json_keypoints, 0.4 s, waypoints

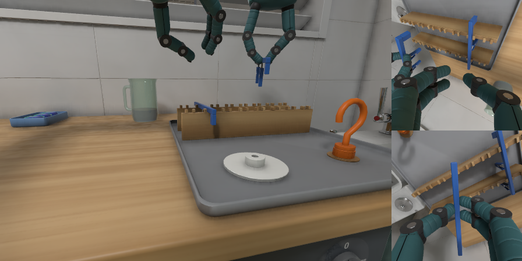R 601 -146 1061, 13 1 -99, 21 98 4, 3, tips 0 -10 145, 12 10 147, -12 10 146. L 538 -4 1066, 61 -31 -73, -7 90 -44, 18, tips 0 18 146, 12 -17 146, -12 -17 147. Base. Head 0 14. Camera 194 0 1002, 97 0 -25, 0 -100 0
{"right": {"points": [585.0, -147.3, 1179.4, 598.5, -157.3, 1060.1, 603.4, -134.7, 1061.0], "thumb": [0.0, -10.1, 145.3], "index": [11.5, 10.0, 146.8], "middle": [-11.5, 10.4, 146.4]}, "left": {"points": [464.2, 33.4, 1152.7, 536.5, 13.0, 1057.2, 539.1, -20.8, 1073.8], "thumb": [0.0, 17.7, 145.6], "index": [11.5, -16.9, 146.2], "middle": [-11.5, -17.3, 147.1]}, "base": [0.0, 0.0, 0.000], "head": [-0.001, 0.250]}

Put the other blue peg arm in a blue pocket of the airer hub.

{"right": {"points": [560.3, -171.5, 1190.6, 591.5, -174.4, 1074.4, 606.7, -162.6, 1079.9], "thumb": [0.0, 1.3, 140.2], "index": [11.5, 0.6, 143.2], "middle": [-11.5, 2.3, 143.4]}, "left": {"points": [464.2, 33.2, 1153.1, 536.6, 13.0, 1057.6, 539.1, -20.9, 1074.3], "thumb": [0.0, 17.8, 145.6], "index": [11.5, -17.5, 146.2], "middle": [-11.5, -17.4, 147.0]}, "base": [0.0, 0.1, 0.000]}
